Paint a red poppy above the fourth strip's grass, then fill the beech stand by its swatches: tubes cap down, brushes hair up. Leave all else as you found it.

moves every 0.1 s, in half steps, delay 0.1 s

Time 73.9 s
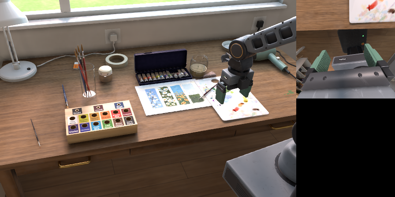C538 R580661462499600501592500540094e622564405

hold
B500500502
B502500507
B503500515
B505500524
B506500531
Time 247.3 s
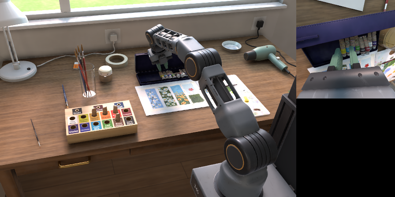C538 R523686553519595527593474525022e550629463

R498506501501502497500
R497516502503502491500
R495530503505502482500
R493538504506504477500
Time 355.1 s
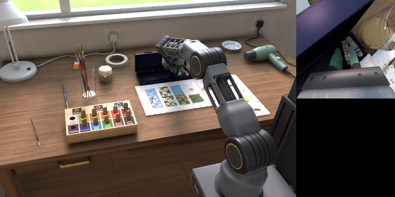C538 R545695560539584539592469476022e554629465

hold
hold
hold
hold
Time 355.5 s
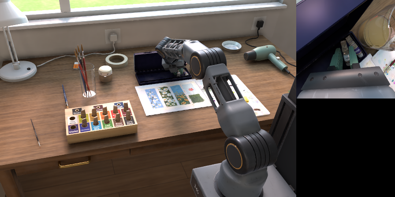C538 R544696560539584539592469476018e554629466

hold
R500500500500500500497
R497498499
R496496498
R493496497
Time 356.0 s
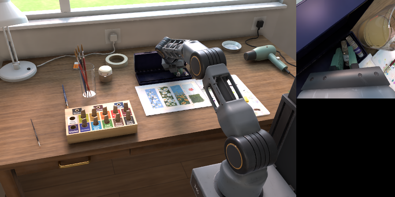C538 R544696560539584539592469476017e554629465

R492498495500500500510
R493500497
R497500499
hold
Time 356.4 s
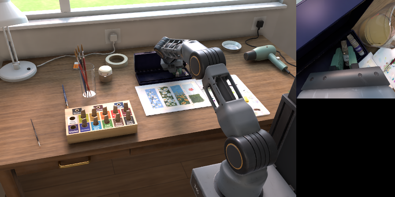C538 R543695560539584539592469476024e554629465

hold
hold
R500500500499500503500
R502502503498502518500
R503504505496502531500
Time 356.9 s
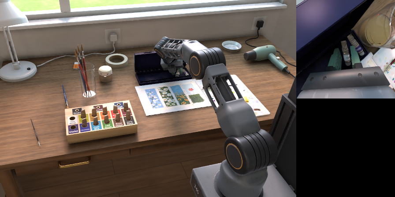C538 R543696560537585538593470477027e555628465

R505506504496502538500
R501506502495502537500
R503506501497502528500
R500506500498500518484
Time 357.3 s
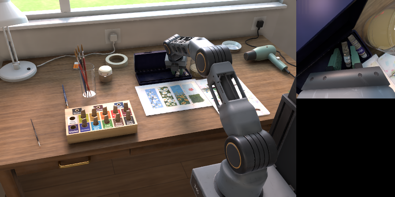C538 R544697561515592535597494475027e560625466

hold
R500500500499500503500
hold
hold
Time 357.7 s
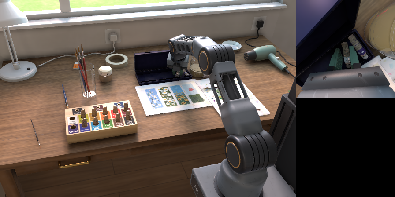C538 R544697561509593535597499476018e561625466

hold
hold
R500500500500500500493
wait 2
R500490500
R498478497
R494464483500498500500
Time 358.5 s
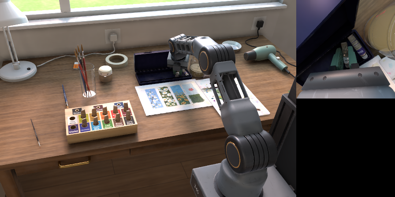C538 R543695561509593535597500476017e561624465

R488460460500494500500
R478464429500488500500
R470474403500484500500
R465484387498482501500
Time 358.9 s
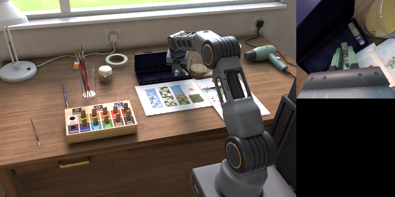C538 R539688547507593536599500483017e561611455

R464492382497480499500
R464498382497480499500
R464502382500480500500
R464506382500480500500
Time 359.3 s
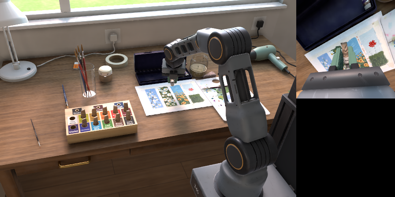C538 R532687523501593537600500497017e562598438

R463508384497480499500
R464510385497480499500
R464512385498480501500
R466518384498482501500
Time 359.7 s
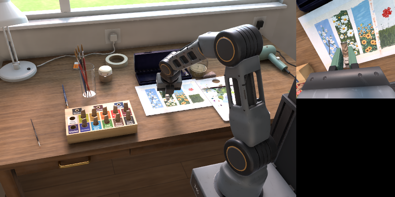C538 R524689498496593536599499512017e564591425

R466524389500482500500
R469530401500484500500
R477532417498486501500
R487530447497492499500
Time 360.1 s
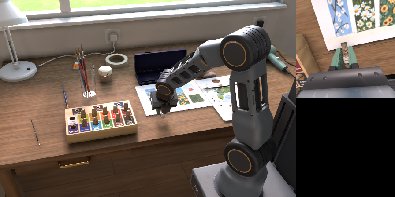C538 R518695477492593536597500523017e564589417

R495526474497496499510
R499516491
hold
hold
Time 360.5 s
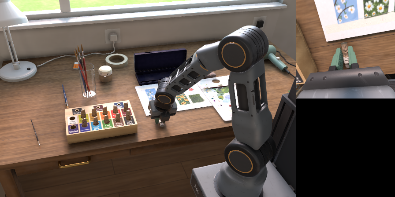C538 R517698474492594534597500525021e563589417

hold
hold
hold
R500502500492500498500
R502502499480500494500
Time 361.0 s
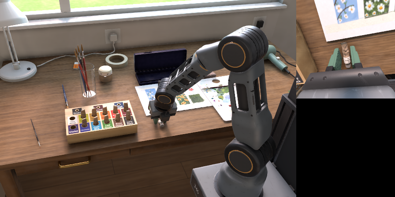C538 R517698474492594532597500525027e563589417

R502504496461500487500
R501502494445500485500
R498500494435500485500
R500496496433500484500
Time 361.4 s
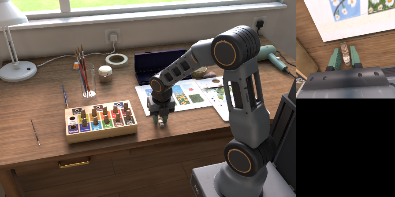C538 R518699473502600497597499525027e558593426

R499492498433500484500
R498490501434502483500
R499492503434500483500
R499494503434500483500
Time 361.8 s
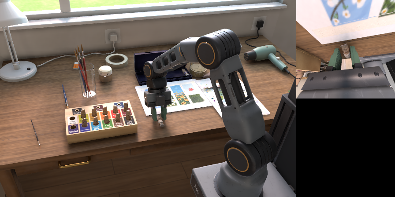C538 R517697473513586451597500525027e551604441

R500494504436500482500
R499494506443500482500
R500498504456500488500
R501500502471500492500
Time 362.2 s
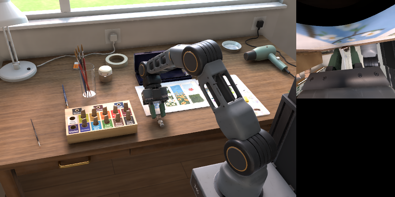C538 R517696474520558421597501525027e545619454

R502500499487500494500
R500500500
hold
hold
R500500500500500500473
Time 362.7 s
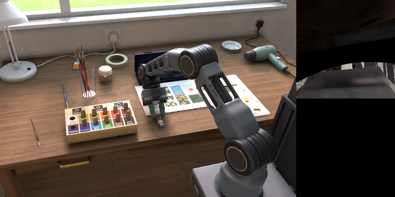C538 R517696474522553418597500525027e544622456

hold
hold
hold
hold
hold
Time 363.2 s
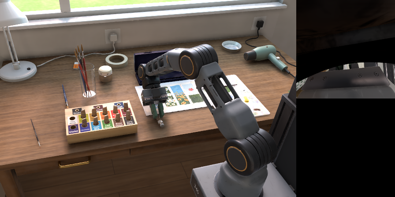C538 R517696474522553418597500525015e544622456

hold
R501490497508500502500
R501476497518500505500
R495452496534500509500
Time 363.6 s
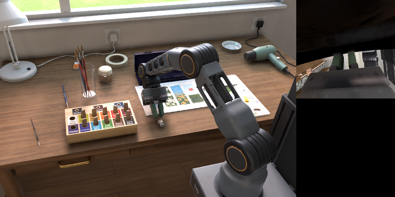C538 R517693474521558421597500525015e545618453

R486432497545500511500
R470414493552500514500
R451406494554500513500
R429416489551500512500
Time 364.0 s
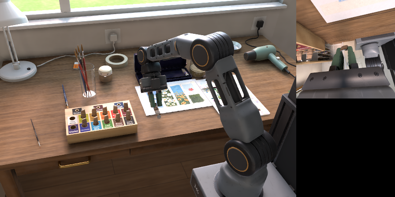C538 R511677473514584447597499525015e551601437

R411434484545500511500
R394456480540500510500
R382468476538500511500
R377474472535500510500
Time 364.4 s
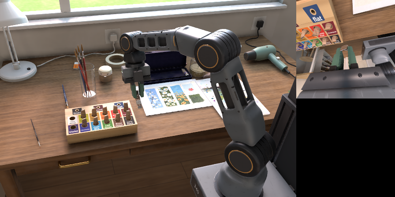C538 R490666468507597475597499525015e548597427

R377476472535500510500
R377476475535500510500
R377474475535498510500
R378476474537498509500
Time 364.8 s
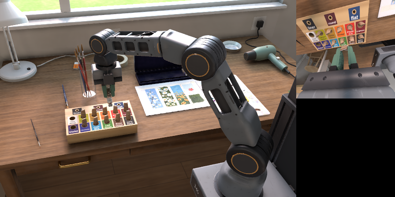C538 R464660463501600501597499525015e538602423

R381486474538500511500
R394514480546500513500
R411546488552500514500
R434570493552500514500
